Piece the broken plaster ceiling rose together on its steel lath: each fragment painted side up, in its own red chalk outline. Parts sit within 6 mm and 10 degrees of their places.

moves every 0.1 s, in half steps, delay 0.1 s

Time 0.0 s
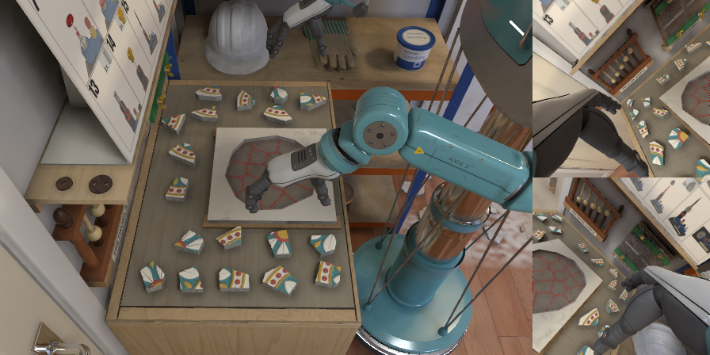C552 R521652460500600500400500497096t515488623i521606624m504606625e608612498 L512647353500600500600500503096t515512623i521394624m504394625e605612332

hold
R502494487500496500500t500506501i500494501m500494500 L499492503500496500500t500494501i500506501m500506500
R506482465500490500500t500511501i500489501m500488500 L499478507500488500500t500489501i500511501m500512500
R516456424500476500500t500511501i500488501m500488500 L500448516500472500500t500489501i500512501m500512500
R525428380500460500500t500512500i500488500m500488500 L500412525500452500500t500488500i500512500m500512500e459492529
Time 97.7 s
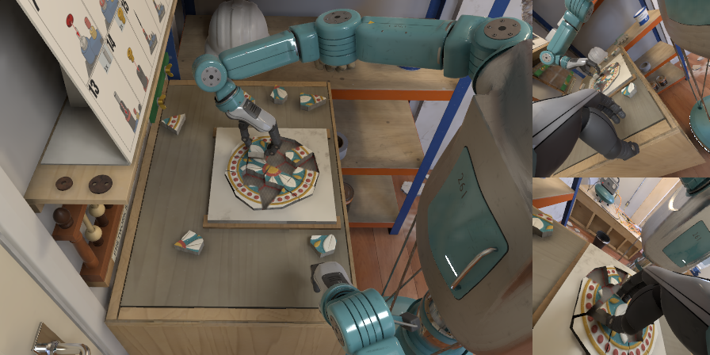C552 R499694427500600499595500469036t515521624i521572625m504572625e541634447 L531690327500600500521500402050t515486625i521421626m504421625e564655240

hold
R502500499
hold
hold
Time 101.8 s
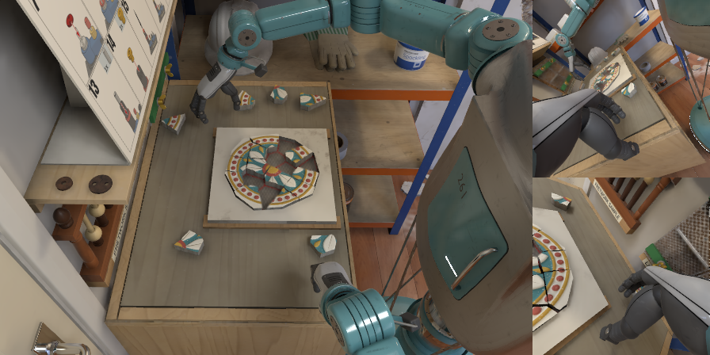C552 R474693453513599504405514473070t515504625i522589625m504589625e560630470 L531690327500600500521500402050t515486625i521421626m504421625e564655240

R488522511499536503500e493504495
R496518505501518502500
R498506501 L500498500
R500500500500500500500
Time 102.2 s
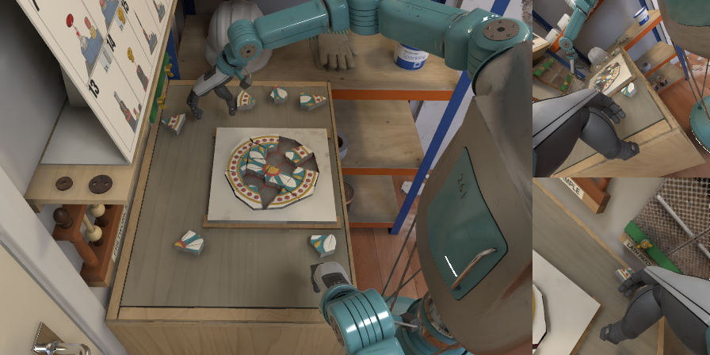C552 R471696456512599500401512503070t515504625i522589625m504589625e559630469 L531690327500600500521500402050t515486625i521421626m504421625e564655240

hold
hold
hold
Rt516507501i500509499m500504500
Rt544532494i502526493m500516500
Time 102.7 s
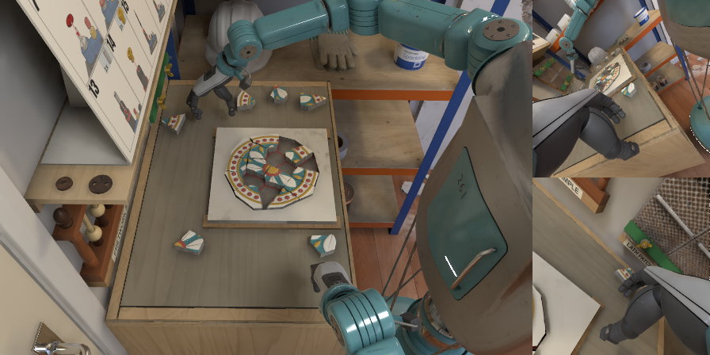C552 R471696456512599500401512504070t515504625i522589625m504589625e559630469 L531690327500600500521500402050t515486625i521421626m504421625e564655240

Rt555558478i503538485m500538495
Rt538575460i504541476m500555480
Rt500573455i503525483m501545478
Rt485547468i502512490
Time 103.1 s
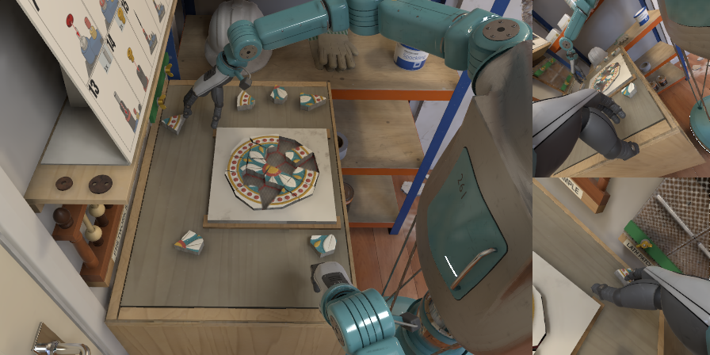C552 R471696456512599500401512504057t573556606i524627612m504627621e559630469 L531690327500600500521500402050t515486625i521421626m504421625e564655240

Rt483522486i501507492m500509492
Rt491506498
R496504500t495502500m500501498
R475514500
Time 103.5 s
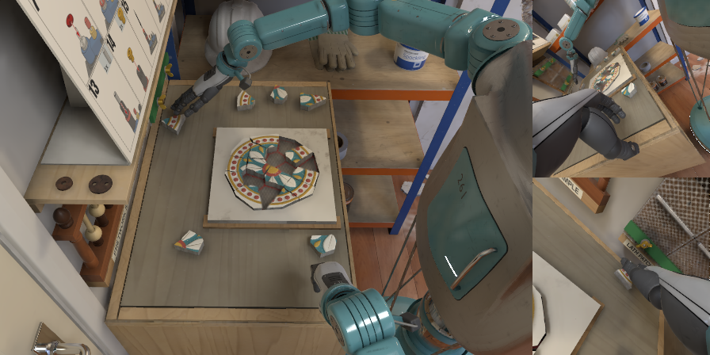C552 R471696456512599500401512504031t559602575i526642598m504653602e559630469 L531690327500600500521500402050t515486625i521421626m504421625e564655240

R453524498t498501499i500501500
R446530497m500499500
R449530498m500499500
R465530498m500499500
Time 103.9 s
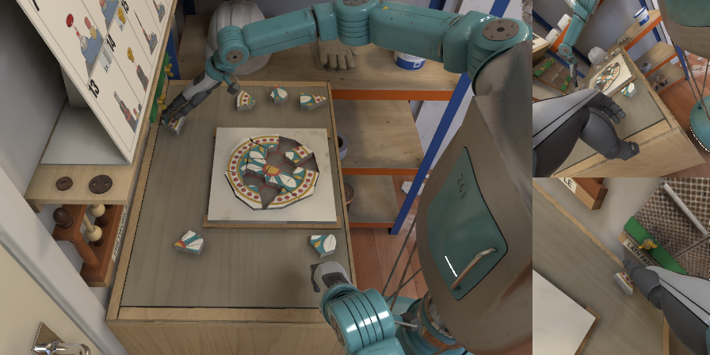C552 R463701456512599499401512504029t556604575i527644596m504650606e551634461 L531690327500600500521500402050t515486625i521421626m504421625e564655240

R481526499m500505494
R498516501
R513506502
R530500505m500505494
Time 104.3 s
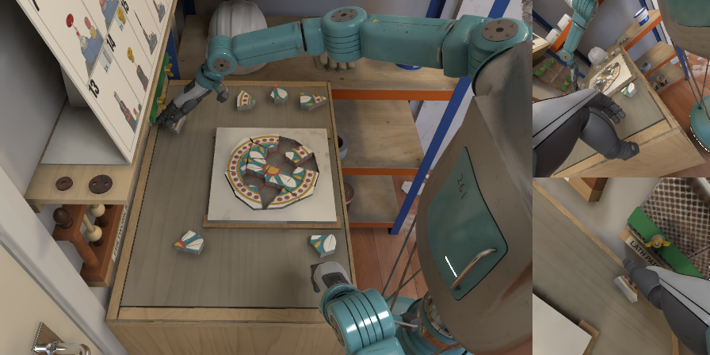C552 R458706456512599499401512504028t555604574i527644597m504649607e546637454 L531690327500600500521500402050t515486625i521421626m504421625e564655240

R544500502m500499500
R557500501m500503496
R565500504m500502497
R565502504e550482548
